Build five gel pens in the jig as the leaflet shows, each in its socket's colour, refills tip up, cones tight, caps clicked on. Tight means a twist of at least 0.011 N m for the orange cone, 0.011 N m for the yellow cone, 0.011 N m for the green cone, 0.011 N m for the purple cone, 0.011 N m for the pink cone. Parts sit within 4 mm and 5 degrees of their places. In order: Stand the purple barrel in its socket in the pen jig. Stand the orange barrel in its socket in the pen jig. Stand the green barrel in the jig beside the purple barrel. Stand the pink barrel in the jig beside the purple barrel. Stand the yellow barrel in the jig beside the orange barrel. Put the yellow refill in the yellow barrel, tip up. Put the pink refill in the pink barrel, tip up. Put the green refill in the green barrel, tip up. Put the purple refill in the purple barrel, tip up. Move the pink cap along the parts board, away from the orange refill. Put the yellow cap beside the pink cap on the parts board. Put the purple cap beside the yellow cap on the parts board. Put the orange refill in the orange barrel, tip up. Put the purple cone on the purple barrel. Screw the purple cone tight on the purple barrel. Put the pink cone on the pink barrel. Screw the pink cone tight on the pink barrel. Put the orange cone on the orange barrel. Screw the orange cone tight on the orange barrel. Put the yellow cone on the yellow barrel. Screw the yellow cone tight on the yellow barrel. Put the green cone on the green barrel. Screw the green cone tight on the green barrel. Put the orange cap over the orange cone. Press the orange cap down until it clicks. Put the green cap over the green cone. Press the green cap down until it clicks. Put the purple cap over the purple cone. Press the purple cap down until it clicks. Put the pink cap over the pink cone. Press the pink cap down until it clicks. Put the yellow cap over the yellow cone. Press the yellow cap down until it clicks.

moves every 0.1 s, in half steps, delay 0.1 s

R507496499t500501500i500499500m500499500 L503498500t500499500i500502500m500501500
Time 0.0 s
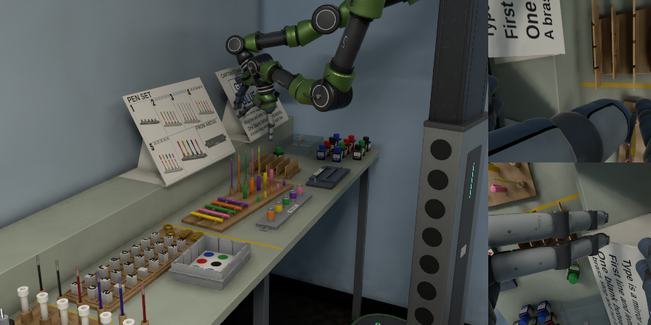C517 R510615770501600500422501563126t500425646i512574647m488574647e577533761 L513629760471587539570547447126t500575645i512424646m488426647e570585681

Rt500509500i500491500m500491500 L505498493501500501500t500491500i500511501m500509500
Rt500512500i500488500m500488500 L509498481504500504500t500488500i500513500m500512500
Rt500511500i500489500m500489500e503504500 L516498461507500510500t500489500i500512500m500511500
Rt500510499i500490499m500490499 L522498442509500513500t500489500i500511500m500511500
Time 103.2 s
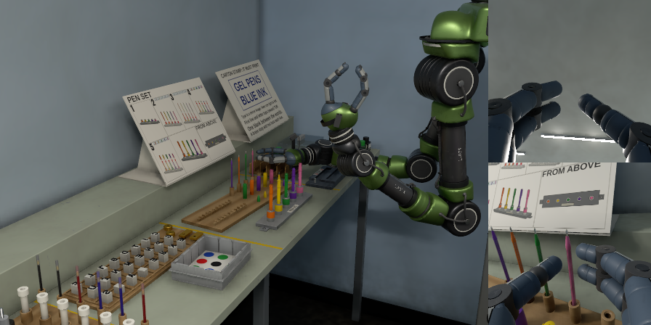C517 R516649726400500507507500600014t500484646i512515647m488515647e654652710 L567554586519402488405479521016t500517645i512484646m488484647e646654606

R479498500
R492496500500498500500
hold
R503498500
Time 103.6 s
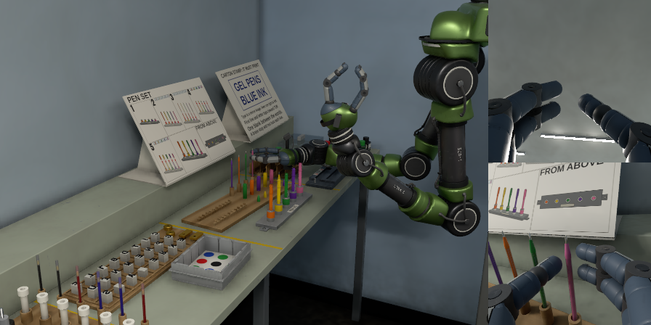C517 R511649726400500507507500600014t500484646i512515647m488515647e650651711 L566554586519402488405479521016t500517645i512484646m488484647e646654606

hold
hold
Rt500506500i500494500m500494500
hold
Rt500506500m500494500
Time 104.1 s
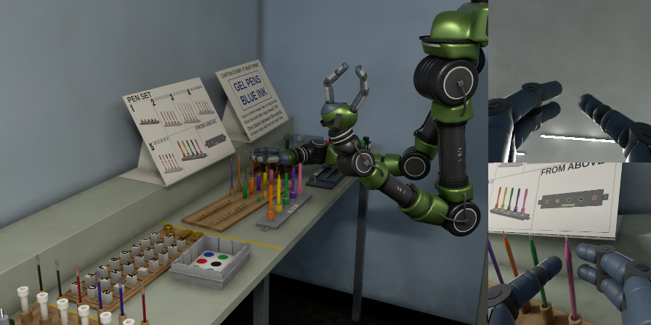C517 R511649726400500506506500600012t500485646i512514647m488514647e649651711 L566554586519402488405479521016t500517645i512484646m488484647e646654606

Rt500506499i500494499m500494499
Rt500502499i500498499m500498499
Rt500503499i500497499m500497499
R503486500i500498499
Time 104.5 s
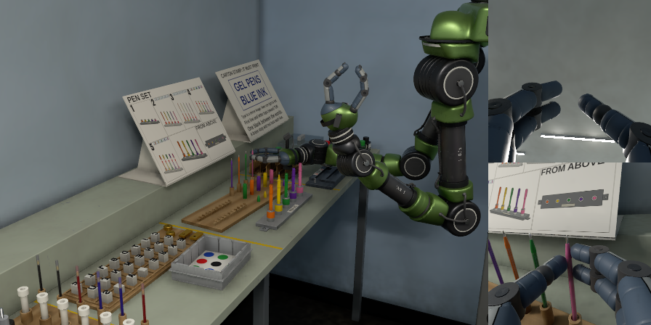C517 R511649726400500506506500600003t500489646i512509647m488509647e649651711 L566554586519402488405479521016t500517645i512484646m488484647e646654606

R503464500
R507438499499502499500t500503498
R517418495499506496500
R539406478498512489500
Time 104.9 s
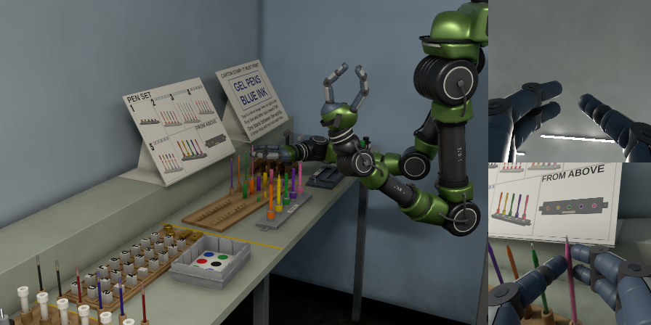C517 R511644726400500507507500600003t500489646i512509647m488509647e649651711 L566554586519402488405479521016t500517645i512484646m488484647e646654606

R570398455495522480500
R594400430493532471500
R609406411490542466500
R610414404490544466500
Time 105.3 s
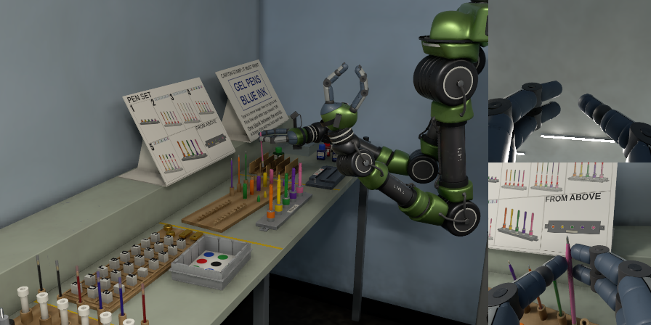C517 R520629720402511517517501599003t500489645i512510647m488509647e656653707 L566554586519402488405479521016t500517645i512484646m488484647e646654606

R606422406490542468500
R587444423491534476500
R560474447492524483500
R532496473496514490500
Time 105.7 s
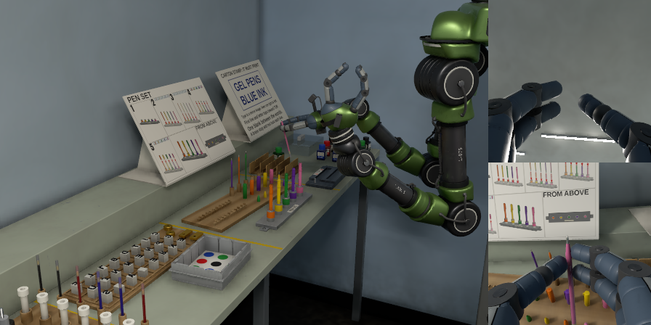C517 R538616704412530537539500592003t500489645i512510647m488509647e661654701 L567554586519403488405479521016t500517645i512484646m488484647e646654606

R515504489
hold
hold
hold
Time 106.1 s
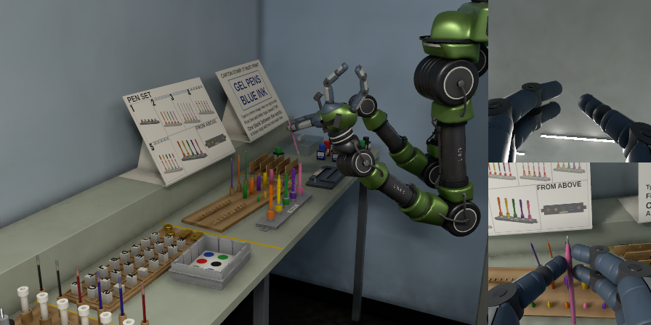C517 R542616701416534542545500589003t500489645i512510647m488509647e661654699 L566554586519402488405479521016t500517645i512484646m488484647e646654606

hold
hold
R501500499
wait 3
R506508497501498499500
R509516498504498499500
R510520496
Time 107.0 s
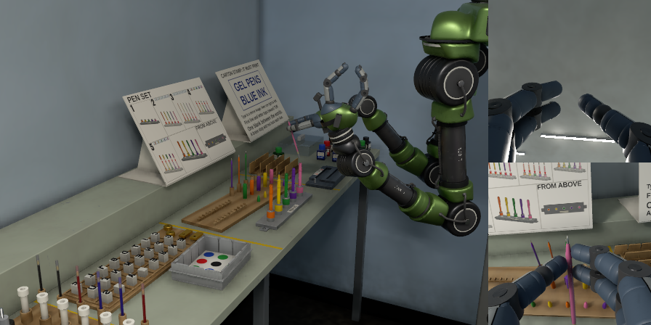C517 R542617701416534542545500589003t500489645i512510647m488509647e661654699 L566554586519402488405479521016t500517645i512484646m488484647e646654606

R509520498
R504516499501500499500
R501512501
R497508503
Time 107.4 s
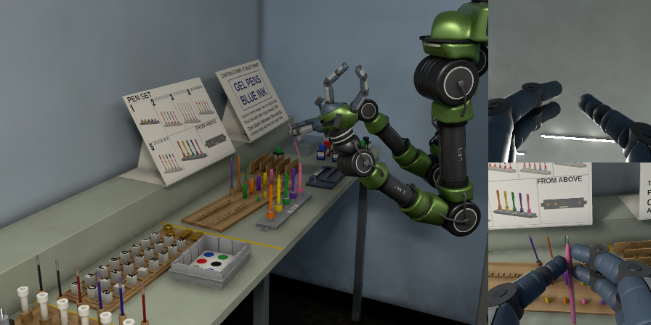C517 R543620700416534542544498590003t500489645i512510647m488509647e664655699 L566554586519402488405479521016t500517645i512484646m488484647e646654606

R499508501
R504506499504500507500
R514504495506500516500
R527502488513500526500
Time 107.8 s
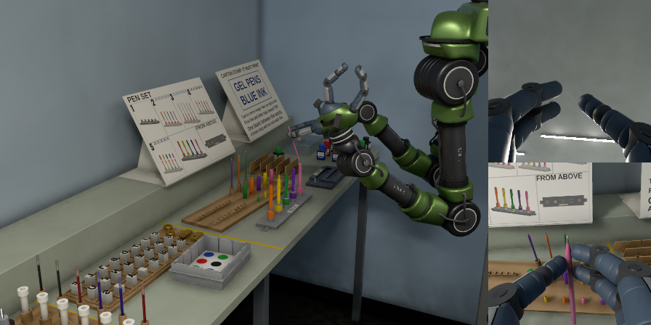C517 R542622701416534542544497590003t500489645i512510647m488509647e665655700 L566554586519402488405479521016t500517645i512484646m488484647e646654606

R535500485516500532500
R529500487513500526500
R517500492
hold
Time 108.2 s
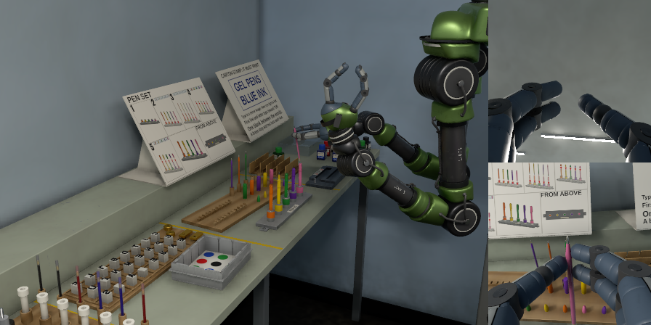C517 R547622698412517544545497589003t500489645i512510647m488509647e677656701 L567554586519403488405479521016t500517645i512484646m488484647e646654606

hold
R501500501501498501500
hold
R503498500
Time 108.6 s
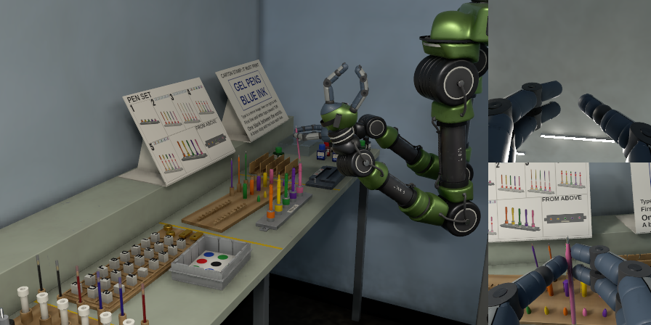C517 R547622698412515544544497590003t500489645i512510647m488509647e678656701 L566554586519402488405479521016t500517645i512484646m488484647e646654606

hold
R507500496503502506500
R517504492506502516500
R523520490509502522500
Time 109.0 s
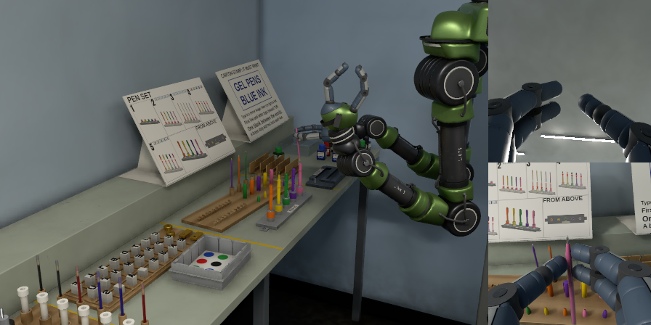C517 R547622698411514544544497590003t500489645i512510647m488509647e679656701 L566554586519402488405479521016t500517645i512484646m488484647e646654606

R524540491510500520500
R517560495508500514500
R509576498
R504580499
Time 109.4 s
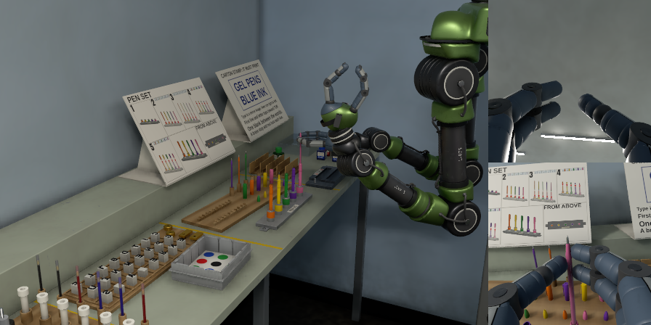C517 R550627697411502545545497589003t500489645i512510647m488509647e688655703 L567554586519402488405479521016t500517645i512484646m488484647e646654606

R501578499
R503558500
R503534500
hold
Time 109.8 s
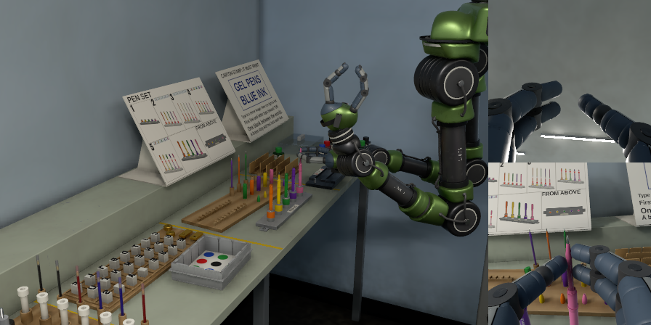C517 R550640697411500545545497589003t500489645i512510647m488509647e692654704 L566554586519402488405479521016t500517645i512484646m488484647e646654606

hold
R501500499
hold
hold
Rt500502500
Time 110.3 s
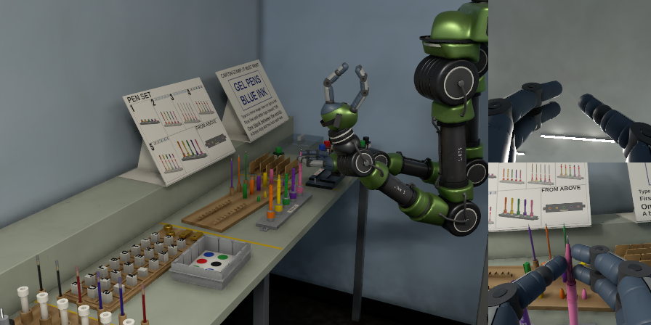C517 R551642696411500545545497589003t500489645i512510647m488509647e692654704 L566554586519402488405479521016t500517645i512484646m488484647e646654606

Rt500501500i500499500m500499500
Rt500499500i500501500m500501500
Rt500498500i500502500m500502500
Rt500496500i500504500m500504500
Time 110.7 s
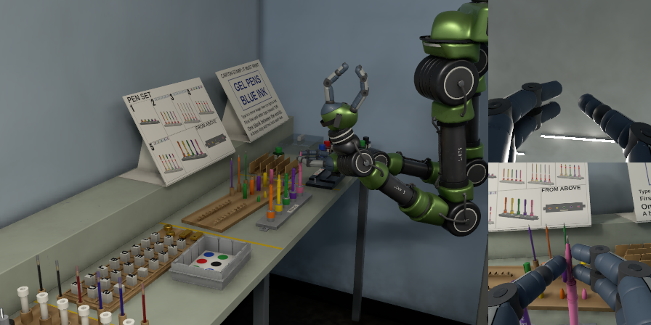C517 R551642696411500545545497589004t500489646i512510647m488510648e692654704 L566554586519402488405479521016t500517645i512484646m488484647e646654606

Rt500495500i500505500m500505500
Rt500497500m500505500
hold
hold
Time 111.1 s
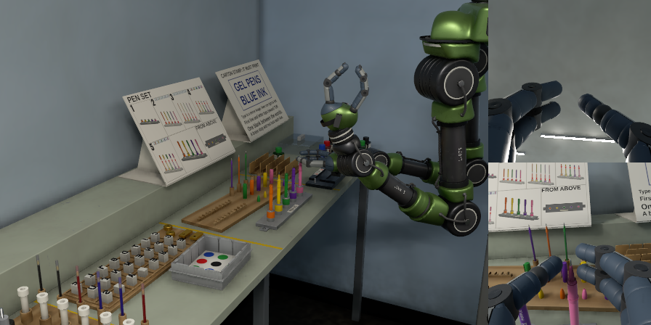C517 R551642696411500545545497589013t500484646i512515647m488515647e692654704 L566554586519402488405479521016t500517645i512484646m488484647e646654606

Ri500500499m500500499
hold
R503498500
R503494500
R510484499499496501500
R513474502500492500500
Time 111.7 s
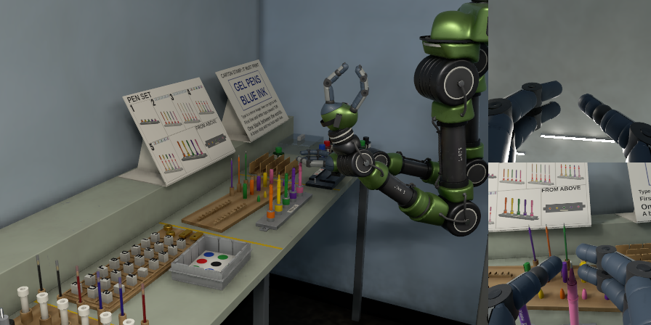C517 R551641696411500545545497589014t500484646i512515646m488515646e692654704 L566554586519402488405479521016t500517645i512484646m488484647e646654606

R495470515499488499500
R470468530500484500500
R450468540499480501500
R440468547499476501500
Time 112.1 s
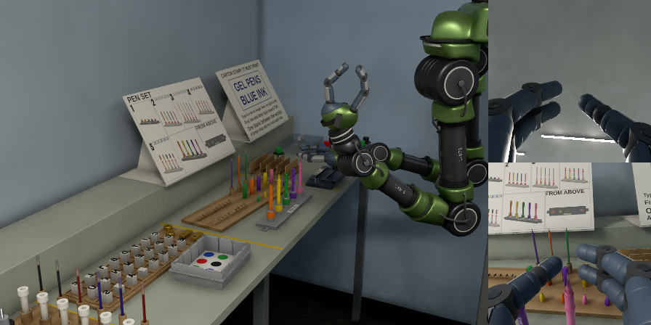C517 R550637698408501540540497592014t500484646i512515646m488515646e692655703 L567554586519403488405479521016t500517645i512484646m488484647e646654606

R420462560499466501500
R396458576499454501500
R379480587497444503500
R376518584497440503500
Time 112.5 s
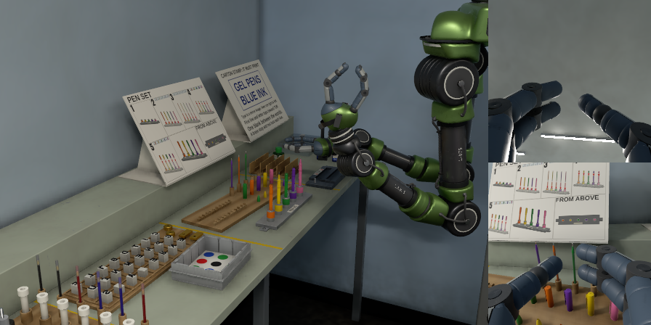C517 R537632707403501523523498597014t500484646i512515646m488515646e677656701 L567554586519402488405479521016t500517645i512484646m488484647e646654606

R398568564496444501500
R426600538496454501500
R447594513497468500500
R456566497500482500500
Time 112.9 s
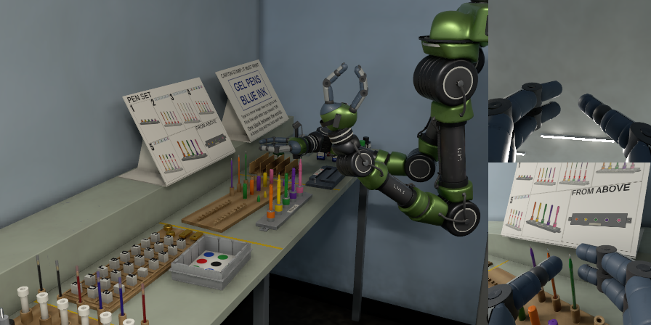C517 R518640718400500490490500600014t500484646i512515646m488515646e652651711 L566554586519402489405479521016t500517645i512484646m488484647e646654606

R468532492
R483514494
hold
hold
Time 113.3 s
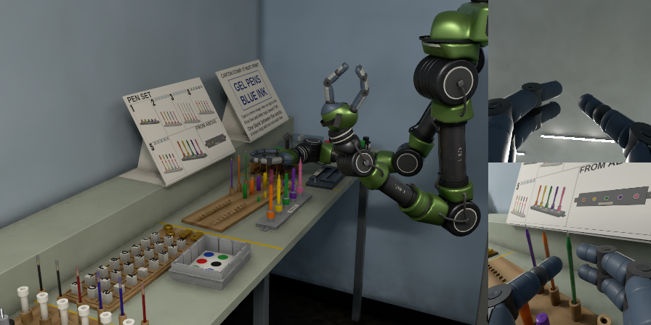C517 R511649718402500482482500598014t500484646i512515646m488515646e644648714 L566554586519402488405479521016t500517645i512484646m488484647e646654606

hold
R487498498
R475498496
R468498494
R471498494
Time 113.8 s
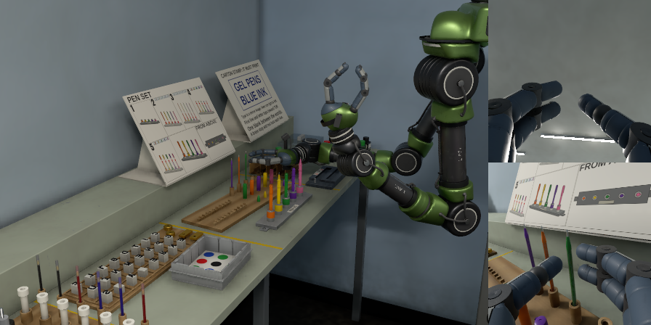C517 R510649718402500483483500598014t500484646i512515646m488515646e642648714 L567554586519402488405479521016t500517645i512484646m488484647e646654606

R480498496
hold
hold
hold
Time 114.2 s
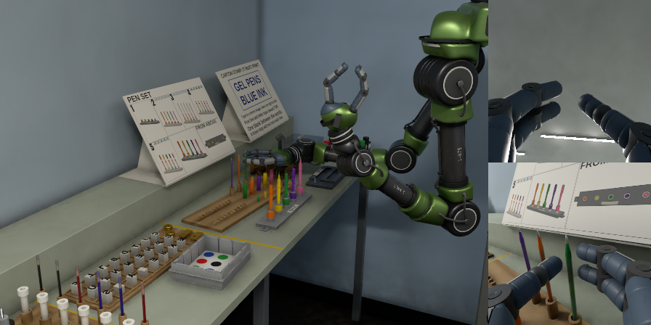C517 R505649717402500483483500598014t500484646i512515646m488515646e639646715 L566554586519402488405479521016t500517645i512484646m488484647e646654606

hold
Rt500505500i500497500m500496500
Rt500506500i500496500
Ri500496500m500495500
Rt500506500i500496500m500495500
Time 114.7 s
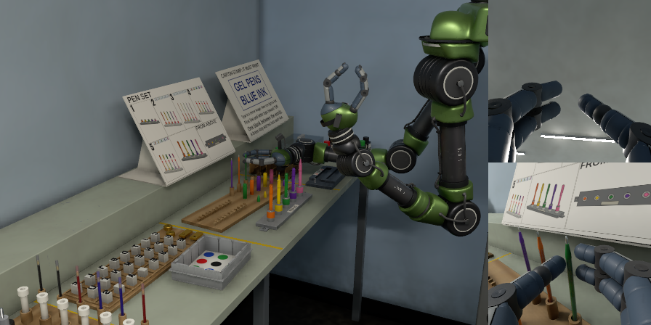C517 R505649717402500483483500598007t500488646i512513646m488512646e638646715 L566554586519402488405479521016t500517645i512484646m488484647e646654606

Rt500506500i500496500m500495500
Rt500501500i500495500m500499500
Rt500503498i500498499m500498499
hold
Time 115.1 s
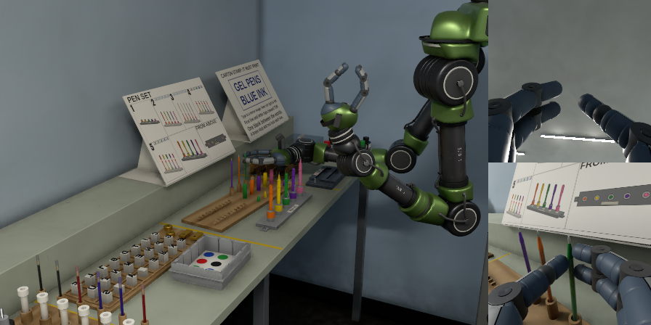C517 R505649717402500483483500598003t500490647i512510647m488511647e638646715 L566554586519402488405479521016t500517645i512484646m488484647e646654606

Ri500500499
hold
R503496500
R503478500
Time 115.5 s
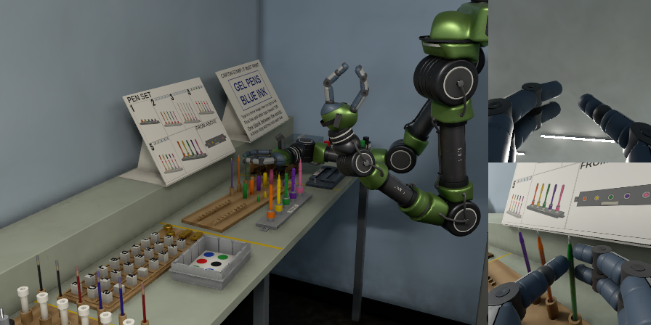C517 R505649717402500483483500598003t500491646i512511647m488511647e638646715 L566554586519402488405479521016t500517645i512484646m488484647e646654606

R503454500
R503428497499504499500
R508414488499508496500
R523406457499520490500
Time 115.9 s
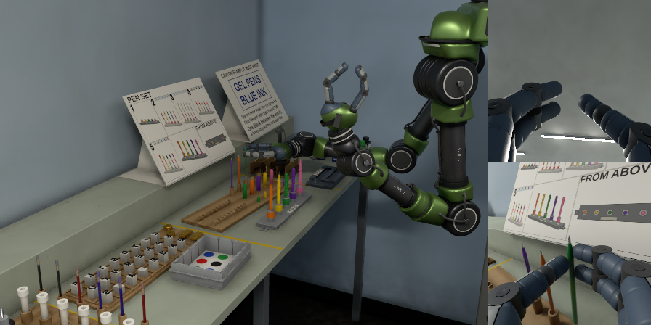C517 R505641717401501484484500599003t500491645i512512647m488511647e639646715 L566554586519402488405479521016t500517645i512484646m488484647e646654606

R540404425499532482500i500497499m500497499
R555414398497542476500
R566424385495550474500
R569438380495554474500
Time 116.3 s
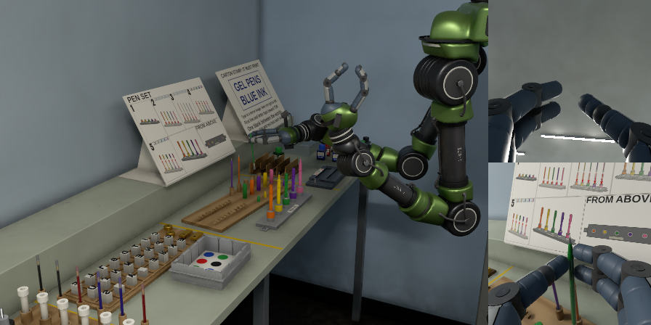C517 R511627705401512502502502600003t500491645i512511647m488511647e645650708 L567554586519403488405479521016t500517645i512484646m488484647e646654606

R569444380495554474500
R567448384495550474500
R566452388495546477500
R556464408495538483500
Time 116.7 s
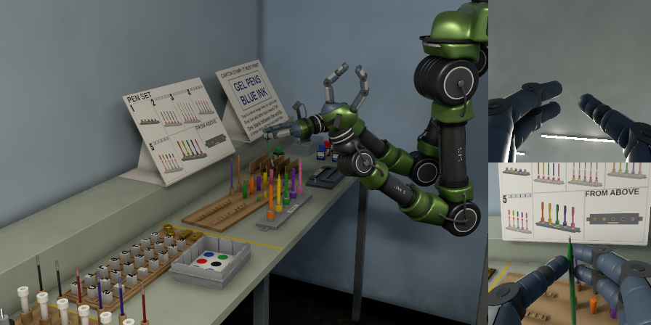C517 R521619687407526527528501596003t500491645i512511647m488511647e650651698 L566554586519403488405479521016t500517645i512484646m488484647e646654606

R538486435496526490500
R520504465497514494500
hold
hold
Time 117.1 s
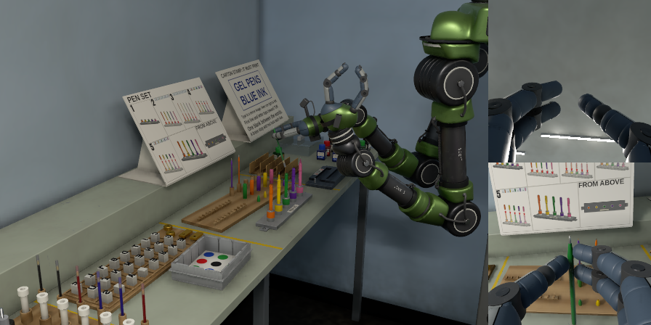C517 R528616674416534542545500589003t500491645i512511647m488511647e648650690 L566554586519403488405479521016t500517645i512484646m488484647e646654606

hold
hold
hold
R506508497506498497500
R510516496509496495500
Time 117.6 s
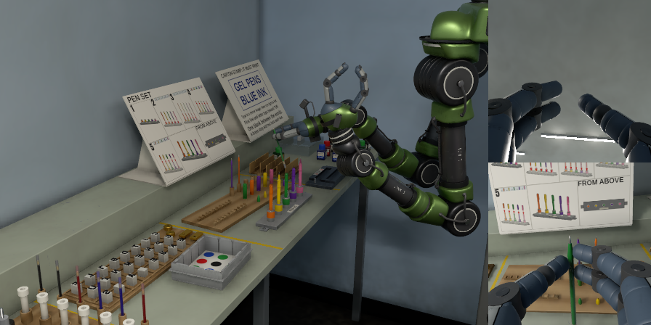C517 R528616674416534542545500589003t500491645i512511647m488511647e648650690 L566554586519402488405479521016t500517645i512484646m488484647e646654606

R510520496
R509518498
R504514499
R501512501
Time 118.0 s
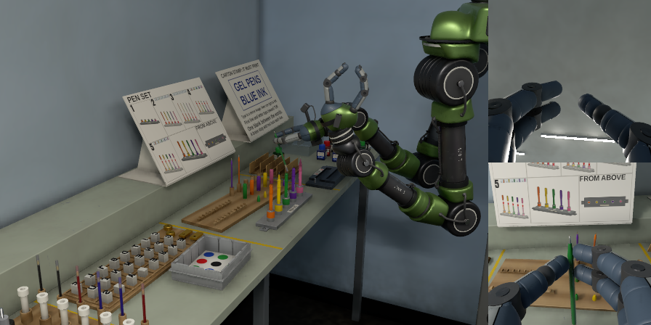C517 R529619673416534542543496590003t500491645i512511647m488511647e649651690 L566554586519402488405479521016t500517645i512484646m488484647e646654606

R500508503
R500508503501500501500
R506506500504500507500
R514504495508500514500
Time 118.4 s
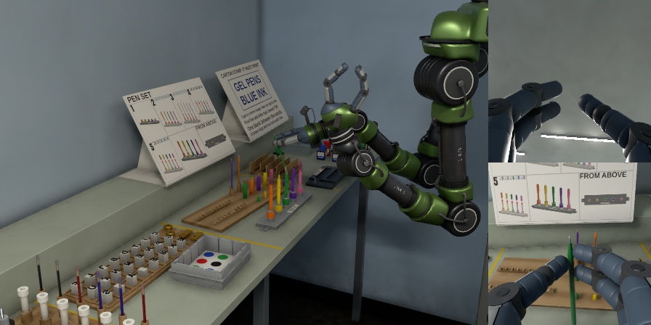C517 R529622674416534542543496590003t500491645i512511647m488511647e650651691 L566554586519402488405479521016t500517645i512484646m488484647e646654606

R526502490513500526500
R533500486517500533500
R529500487514500528500
hold
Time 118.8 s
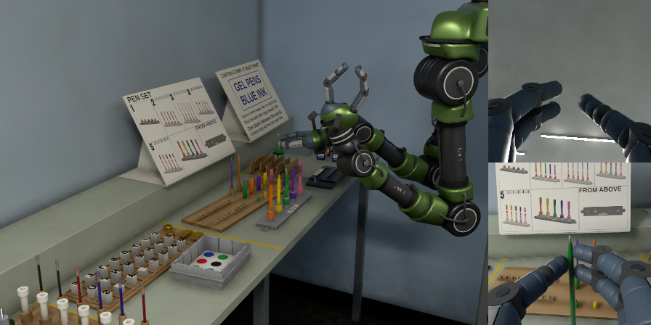C517 R532622672412519544544495590003t500491645i512511647m488511647e657653692 L566554586519403488405479521016t500517645i512484646m488484647e646654606

hold
hold
hold
hold
